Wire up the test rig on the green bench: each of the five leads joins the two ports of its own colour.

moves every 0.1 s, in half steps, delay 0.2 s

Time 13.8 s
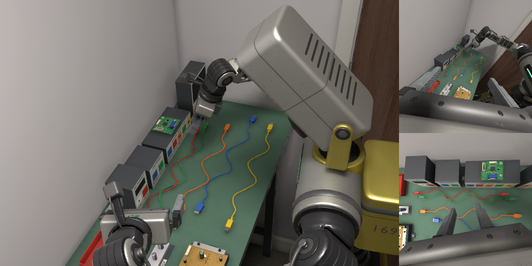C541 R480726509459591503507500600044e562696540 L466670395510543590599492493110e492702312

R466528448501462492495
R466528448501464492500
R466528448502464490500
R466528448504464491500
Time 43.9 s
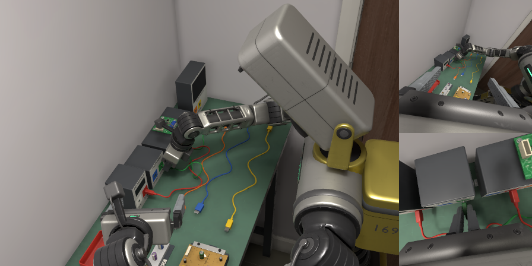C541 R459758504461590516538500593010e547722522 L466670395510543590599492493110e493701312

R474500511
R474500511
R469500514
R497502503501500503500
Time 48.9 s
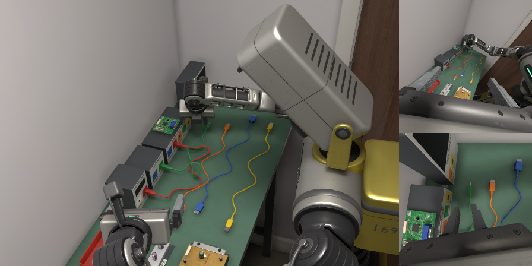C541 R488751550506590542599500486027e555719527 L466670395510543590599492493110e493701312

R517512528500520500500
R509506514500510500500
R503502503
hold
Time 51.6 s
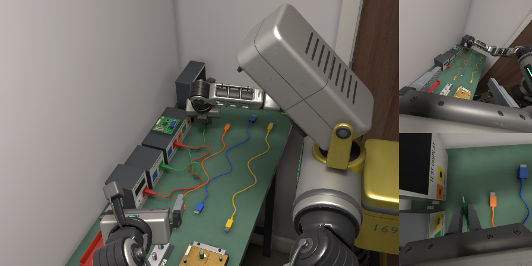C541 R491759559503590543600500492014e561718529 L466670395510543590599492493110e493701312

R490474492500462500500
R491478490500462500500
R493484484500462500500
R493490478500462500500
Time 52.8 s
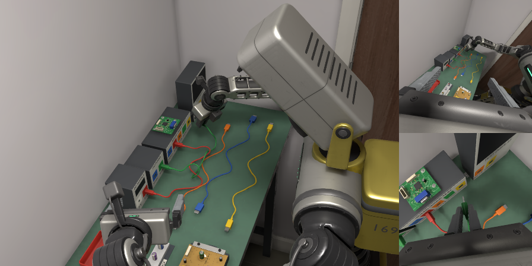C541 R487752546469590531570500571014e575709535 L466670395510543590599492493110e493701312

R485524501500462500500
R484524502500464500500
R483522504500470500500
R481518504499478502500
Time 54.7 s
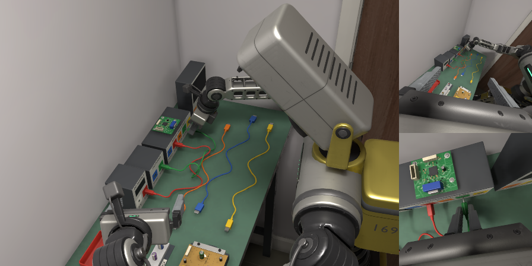C541 R479759547460590516537500593014e572711535 L466670395510543590599492493110e493701312

R484498507
R484498507
R482498508
R479498509
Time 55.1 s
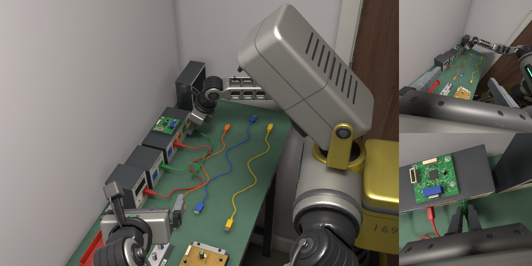C541 R477759548461591516537500593014e570712534 L466670395510543590599492493110e493701312

R477498510
R477498508
R474498511502500505500
R469498514
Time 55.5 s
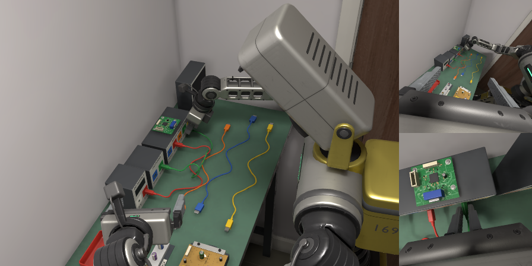C541 R476759548461591516537500593014e568712534 L466670395510543590599492493110e493701312

R497504501500500500500
hold
hold
hold
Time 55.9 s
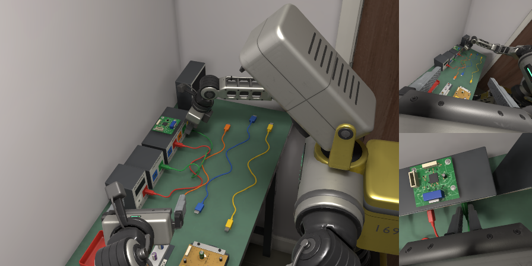C541 R476759548463592515537500593014e568712534 L466670395510543590599492493110e493701312

hold
hold
R500504500
R505504498
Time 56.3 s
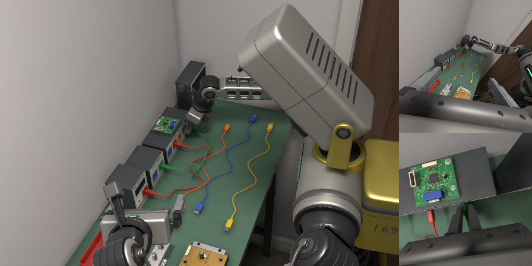C541 R476759548463591515537500593014e568712534 L466670395510543590599492493110e493701312

hold
hold
R505502498
hold
R500500500500500500500
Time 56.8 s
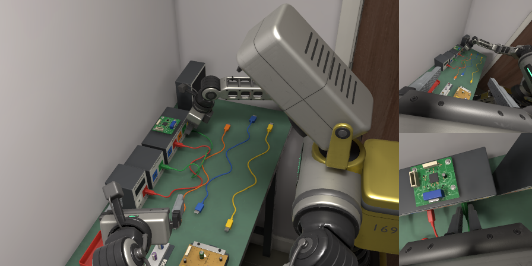C541 R476759548461591516537500593014e569712534 L465670395510543590599492493110e493701312

hold
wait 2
R502500501500500500511
hold
hold
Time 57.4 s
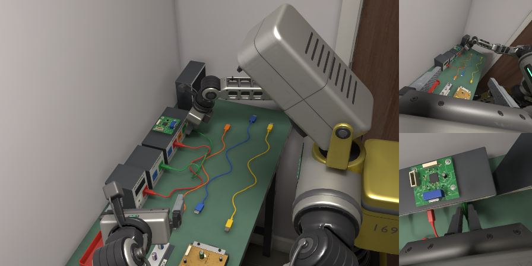C541 R476759548461591516537500593016e569712534 L466670395510543590599492493110e493701312

hold
R501498498
R514482492499494497500
R529462486499486497500
R526462467500476500500
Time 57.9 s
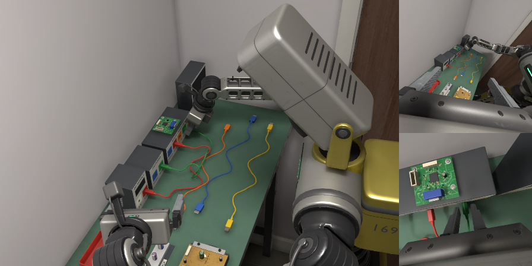C541 R477758547462591515536500593025e570711535 L465670395510543590599492493110e493701312

R512474447499468502500
R498488433498464499500
R492496426498462499503
R488500420498462499500
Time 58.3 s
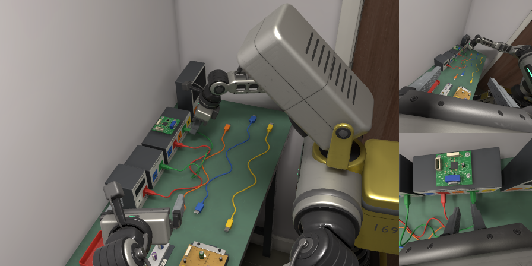C541 R480752537459591506515500599025e575706537 L466670395510543590599492493110e493701312

R488500420498462499500
R487500422500462500500
R487498422500462500500
R488498420498462499500
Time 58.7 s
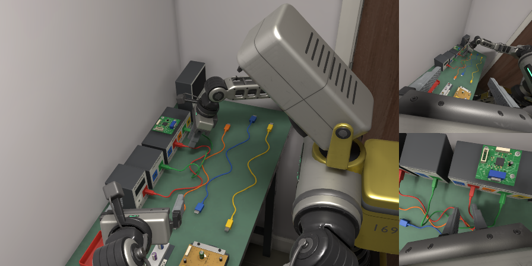C541 R478752520460591494486501599028e571710535 L466670395510543590599492493110e493701312

R490500421498464499503
R489500423498464499500
R489498423500462500500
R489498423499462502500
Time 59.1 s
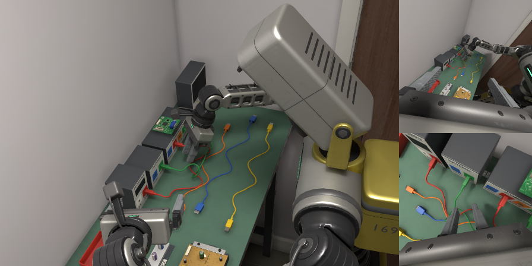C541 R475751503463591482459501591031e564714533 L466670395510543590599492493110e493701312

R492500422497464501500
R492500422498464499500
R489498423500462500500
R491498424500462500500
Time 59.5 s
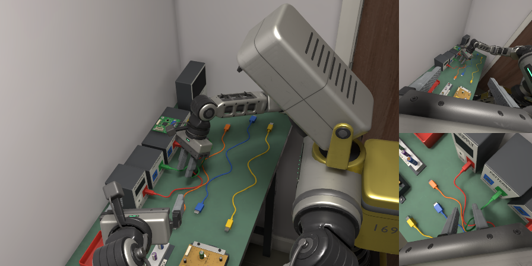C541 R473751486469591472435502576031e555718528 L466670395510543590599492493110e493701312

R491500424498464499503
R491504424498464499500
R494510422500464500500
R496514432500468500500
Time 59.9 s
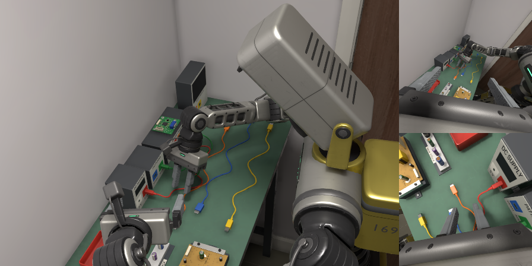C541 R471751469479591464417502555034e544721522 L466670395510543590599492493110e493701312

R497516447500476500500
R499510470500486500500
R500504489
hold
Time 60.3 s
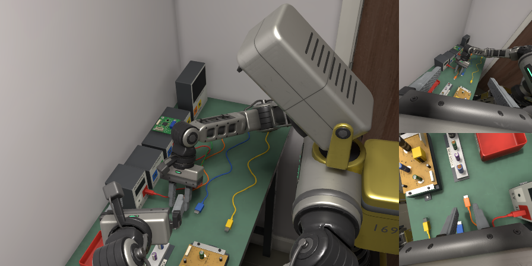C541 R470754458486591461408502538034e538723516 L466670395510543590599492493110e493701312

hold
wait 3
R493528495499498502494
R487556489500498504493
R489562489
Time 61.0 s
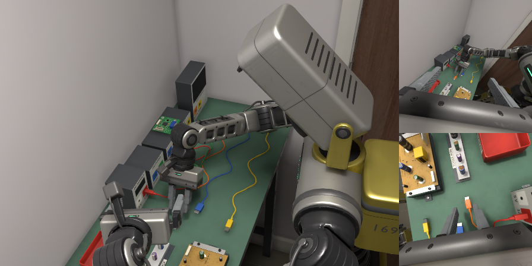C541 R470755458485591461408502538034e538723515 L466670395510543590599492493110e493701312

R495550496
R498528499
hold
hold
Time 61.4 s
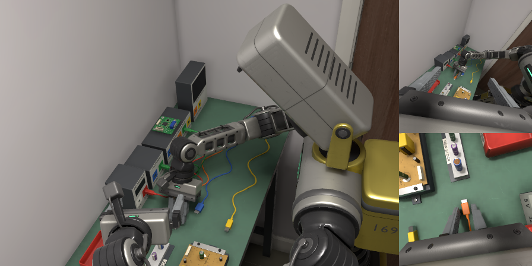C541 R468767456484591461407500537027e539727513 L466670395510543590599492493110e493701312

R500500500500498500473
hold
R500500500500500500500
hold
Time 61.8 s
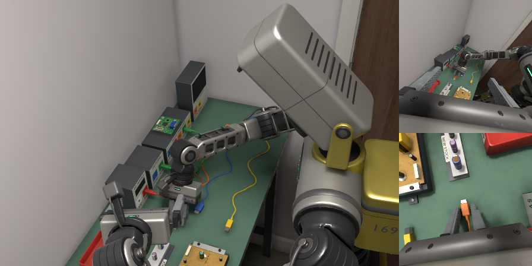C541 R468767456485591461407500537016e539726513 L466670395510543590599492493110e493701312

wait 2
R500468500500506500500
R500438504500514500500
R500430523500524500500
R500442543500532500500
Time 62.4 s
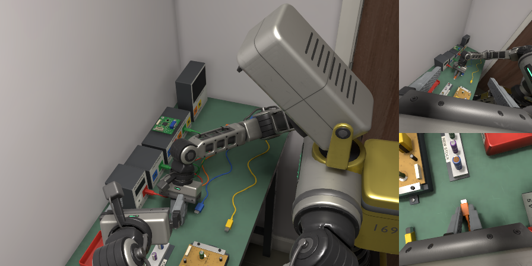C541 R468762456483591462408500540016e538725514 L466670395510543590599492493110e493701312

R506462562500536500500
R509482572498538499500
R511494577498538499500
R511498577500538500500
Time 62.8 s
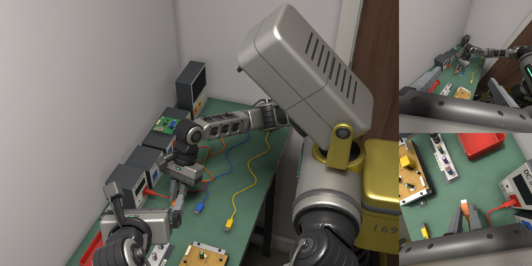C541 R469752466474591467421500561016e544722521 L466670395510543590599492493110e493701312

R513500578502538501500
R512500580500538500500
R512500580500538500500
R512500580500540500500
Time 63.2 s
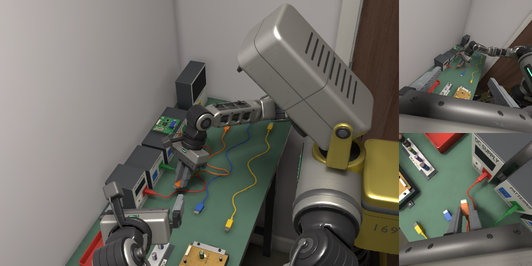C541 R472751483466591475441500581016e555719527 L466670395510543590599492493110e493701312

R513500578500540500500
R515500579500538500500
R514500580502538501500
R514500580502538501500
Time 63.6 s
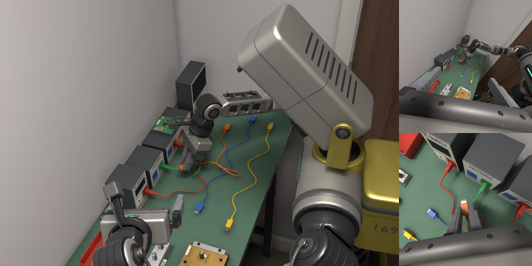C541 R474751501460590486468501595016e565715532 L466670395510543590599492493110e493701312

R514500580500538500500
R514500580500538500500
R514500580500540500500
R513502578500540500500
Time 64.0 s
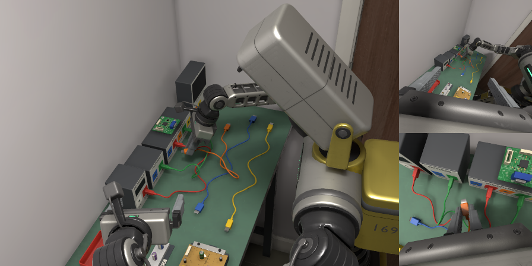C541 R478751518457590498496501600016e572711535 L466670395510543590599492493110e493701312

R504514566502538501500
R495526552502536501500
R483534532500530500500
R476532518500520500500
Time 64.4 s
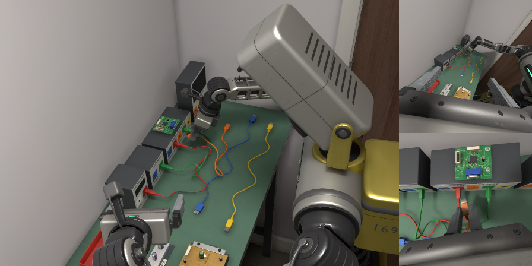C541 R480753534458590511525500597016e574710535 L466670395510543590599492493110e493701312

R484520507500510500500
R495506502
R500500500
hold
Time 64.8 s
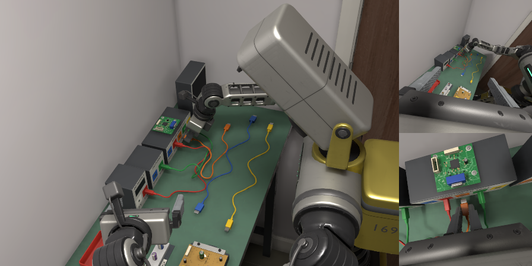C541 R476759537460590516538501593016e570714533 L465670395510543590599492493110e493701312

hold
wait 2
R497500501
R493498502
R490498505
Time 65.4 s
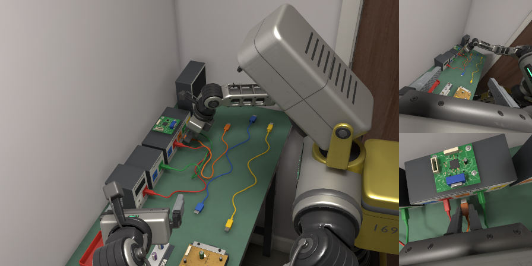C541 R476759537460590516538501593016e570714533 L466670395510543590599492493110e493701312

R490500505
R490500505
R490500505
R488500504502500501500
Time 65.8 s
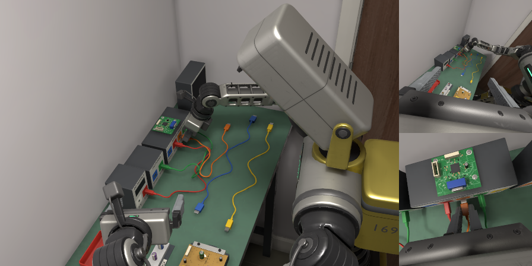C541 R474759538460590515537501593016e567715532 L466670395510543590599492493110e493701312

R487500506
R484500507
R482500508
R477500510
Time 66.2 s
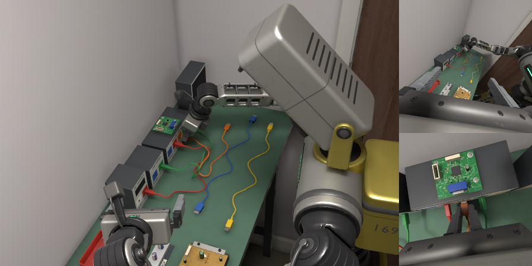C541 R473759538461591516537500593016e566715532 L466670395510543590599492493110e493701312

R477500510
R477500510
R472500513
R497504501500500500500
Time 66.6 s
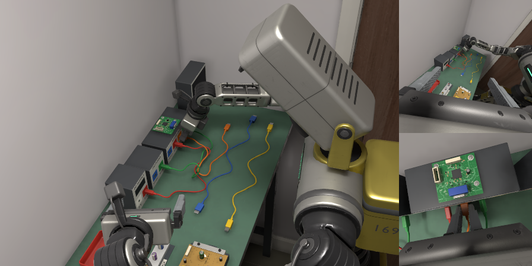C541 R472759539462591516538500593016e564716531 L466670395510543590599492493110e493701312

R497502501500500504500
R496502500
hold
hold
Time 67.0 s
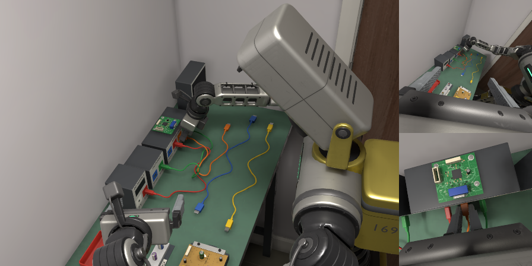C541 R472759539462591515537500593016e564716532 L466670395510543590599492493110e493701312

R495502502
R495500502500500504500
R498500499
R503498499
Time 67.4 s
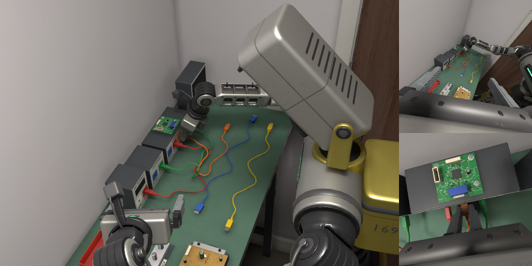C541 R472759539462591515538500593016e565716532 L466670395510543590599492493110e493701312

R503498497501500503500
hold
hold
R500498500
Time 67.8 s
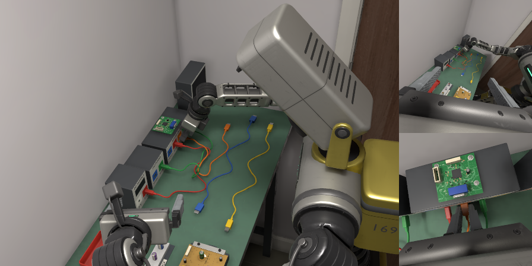C541 R472759539460590516538500593016e566716532 L465670395510543590599492493110e493701312

hold
hold
hold
R503498499500500500511
hold
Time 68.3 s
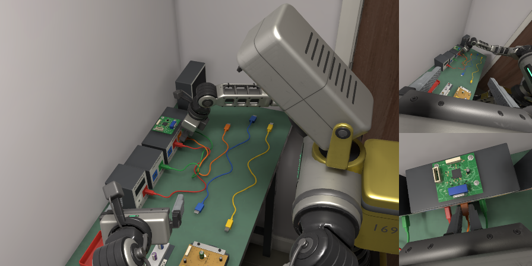C541 R472759539460590516538500593016e566716532 L466670395510543590599492493110e493701312

hold
R500502500
R503496499500502500500
R515480495500510500500
R524466494500520500500
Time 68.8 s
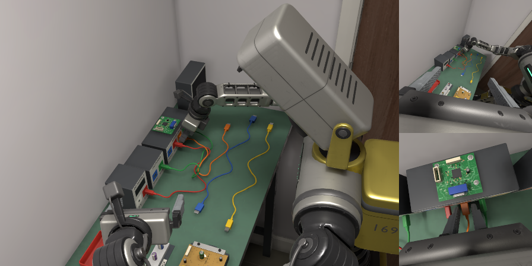C541 R472758539460590516538500593027e566715532 L466670395510543590599492493110e493701312

R526468495500530500500
R524476499500536500500
R526486506500538500500
R525494512500536500500
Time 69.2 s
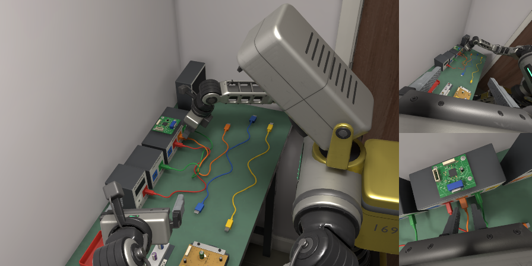C541 R477752538463590523553500585027e568714533 L466670395510543590599492493110e493701312

R528498517500536500500
R528500522500536500503
R528500522500536500500
R528500522500538500500
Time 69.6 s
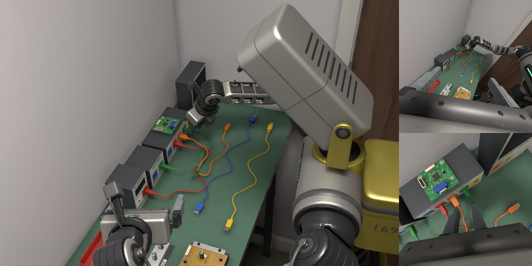C541 R483751541471590532574500567027e569715532 L466670395510543590599492493110e493701312

R529500520500538500500
R529500520501536498500
R528500522501536498500
R528500522500536500500
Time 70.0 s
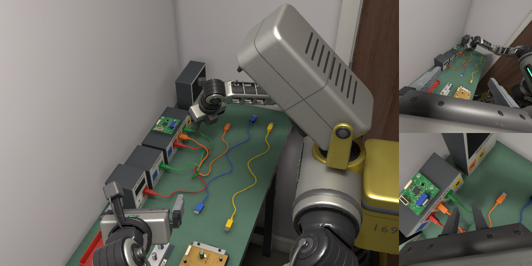C541 R489751545481590539590501543030e570716532 L466670395510543590599492493110e493701312

R529500520500536500503
R529500520500538500500
R530500518500538500500
R532502517500536500500
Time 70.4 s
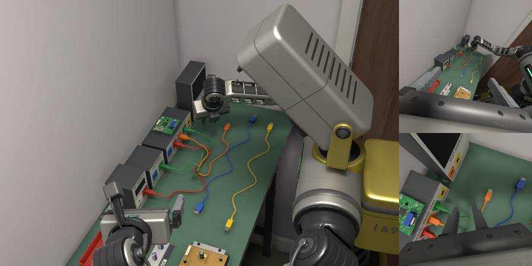C541 R495751550492590542598500517033e570717531 L466670395510543590599492493110e493701312

R534506517500536500500
R534510517500536500500
R533512515500536500500e504502500
R532512512501534498500
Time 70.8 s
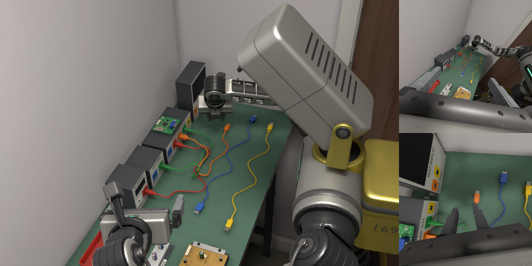C541 R502752553504590543599501489033e571719530 L466670395510543590599492493110e493701312

R524510509501526498500
R515506506500516500500
R507502503
R502502501500502500500
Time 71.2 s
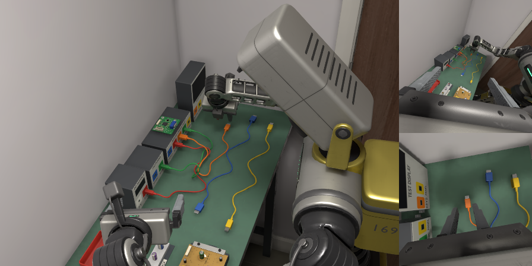C541 R508754556514590541595500468033e571719530 L466670395510543590599492493110e493701312

hold
hold
hold
hold
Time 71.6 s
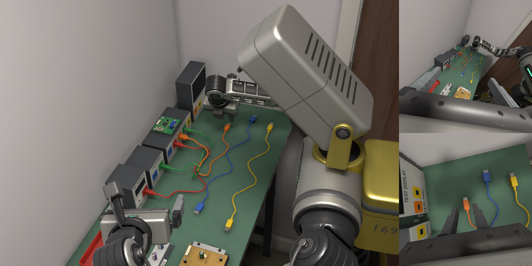C541 R509754556515590540594500466033e571720530 L466670395510543590599492493110e493701312

hold
R502528507500500500495
R504556512500500500494
R505560508
R502546505500502500500
R501526503
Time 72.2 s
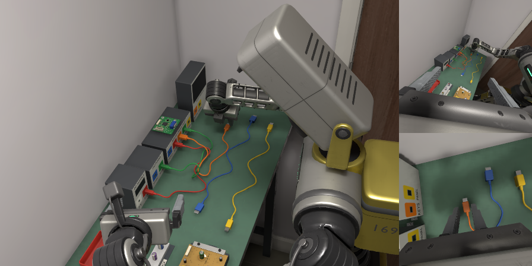C541 R509763558515590540594500466027e573722528 L466670395510543590599492493110e493701312

R500510500
hold
hold
R500498500500500500473
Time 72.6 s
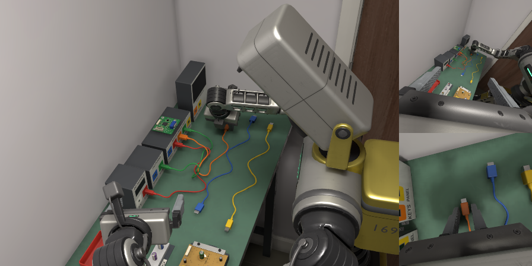C541 R510767558515590540594500465027e573723527 L466670395510543590599492493110e493701312

hold
hold
R500500500
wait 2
R498484499500490500500
R497466501500478500500
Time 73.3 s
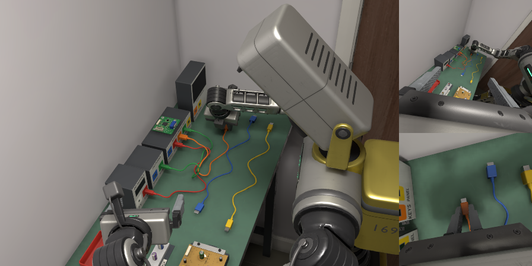C541 R510767558515590540594500465016e573723527 L466670395510543590599492493110e493701312

R497450501500470500500
R495446502500466500500
R490454505500464500500
R486470509500464500500
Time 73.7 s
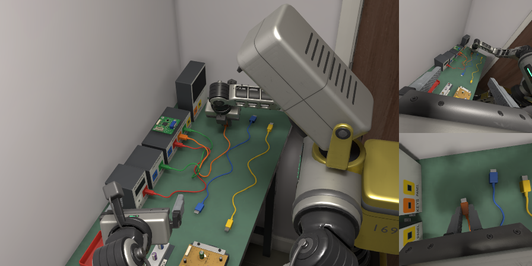C541 R509759558508590542598500481016e577718531 L466670395510543590599492493110e493701312

R484480513500464500500
R482484514500464500500e514470514
R482490514500464500500
R481494516500464500500
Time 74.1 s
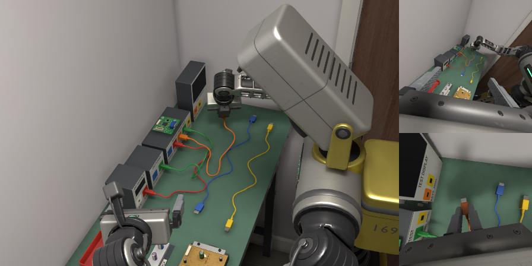C541 R506752560496590543600500509016e580712534 L466670395510543590599492493110e493701312

R480496518500462500500
R479496520500462500500
R482498519500464500500
R480500518500464500500
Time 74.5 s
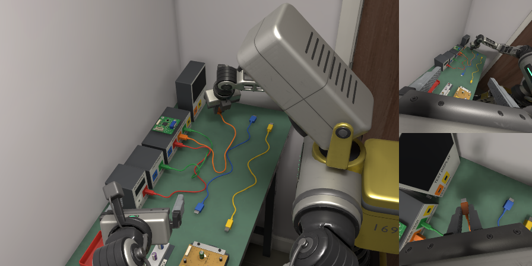C541 R502751564485590540593500536016e582707536 L466670395510543590599492493110e493701312

R480498518501464503500
R481498516501464503500
R482502514500464500500
R482508512500464500500
